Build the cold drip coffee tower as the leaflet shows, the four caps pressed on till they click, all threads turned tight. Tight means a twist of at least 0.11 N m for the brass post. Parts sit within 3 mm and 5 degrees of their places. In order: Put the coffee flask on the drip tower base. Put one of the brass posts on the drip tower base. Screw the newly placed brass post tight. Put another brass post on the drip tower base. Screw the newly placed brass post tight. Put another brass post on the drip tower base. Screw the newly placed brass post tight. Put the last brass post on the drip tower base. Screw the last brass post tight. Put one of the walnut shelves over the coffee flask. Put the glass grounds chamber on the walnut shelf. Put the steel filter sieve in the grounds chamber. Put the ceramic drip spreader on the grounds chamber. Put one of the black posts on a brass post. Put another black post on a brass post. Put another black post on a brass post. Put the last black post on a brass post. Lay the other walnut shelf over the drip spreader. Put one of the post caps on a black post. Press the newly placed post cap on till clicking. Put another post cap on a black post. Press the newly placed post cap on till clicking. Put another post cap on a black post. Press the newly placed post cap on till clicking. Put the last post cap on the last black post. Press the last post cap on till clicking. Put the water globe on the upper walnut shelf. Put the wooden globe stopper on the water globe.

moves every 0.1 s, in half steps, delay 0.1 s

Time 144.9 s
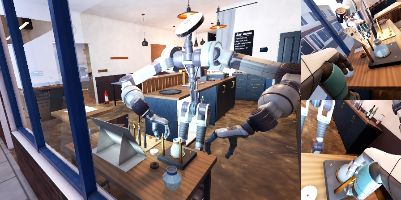C513 R512615482506600500593495536021t522537653i533579655m509579655e457535568 L576613422475597505595526480068t521486653i534398655m509398654e698527473

R505496497503382505500e575464394
R504500499503384505500
R504498499503384505500e563460424
R504500499501382504500
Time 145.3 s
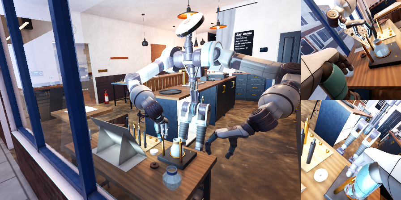C513 R512615482503600503532496595021t522537653i533579655m509579655e471528549 L576613422475597505595526480068t521486653i534398655m509398654e698527473

R502496499501400504500t500503500i500497500m500497500e532458459
R504500501503446505500t500505500i500495500m500495500
Rt500505500i500495500m500495500
Rt500505500i500495500m500495500
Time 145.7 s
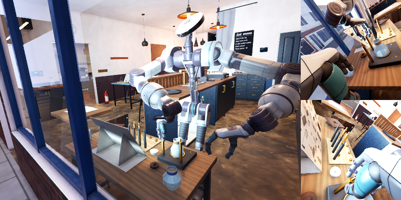C513 R512615482499600504477496597016t522539653i533577655m509576655e474523544 L577612423474597505594526480068t521486653i534398655m509398654e698527473

R498500499500500500500t499500500i500495500m500495500
Ri500495500m500495500
Ri500499500m500494500
Rt501512497i499496498m499496498
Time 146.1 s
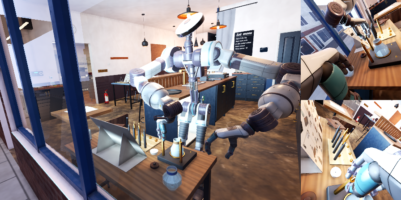C513 R512615482499600505476495597010t521541654i534571655m509571655e475523544 L576613423475597505594526480068t521486653i534398655m509398654e698527473

Rt503523492i498491496m499493495
Rt503527490i498489495m499491494
R500502500500518500500t503524492i498489496m499492496
R499504502500562500500t503523492i498488496m499492496
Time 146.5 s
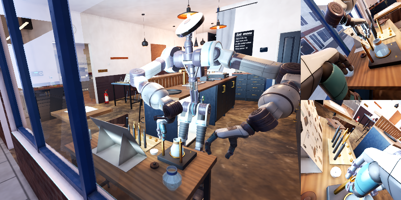C513 R512615481499600505476495597005t521544653i534571654m509568654e475523544 L576613422475597505595526480068t521486653i534398655m509398654e698527473

R498506501500598500500t503525491m499491495e473538536
R495508503501612498500t504527489i497486494m500490495
R495506505499614498500t504528488i496485494e443536569
R496506505499614498500
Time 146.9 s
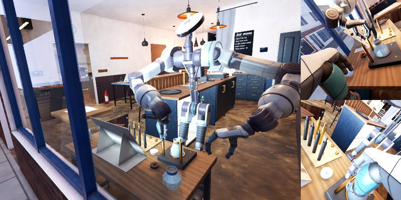C513 R512615481501600504537496593003t520545653i534570654m508567653e470530550 L576613423475597505594526480068t521486653i534398655m509398654e698527473

R496506505499616498500t505528489e427532600
R496506507499616498500
R498506506499614498500e428522619
R500506506499608498500t509529489i497487495
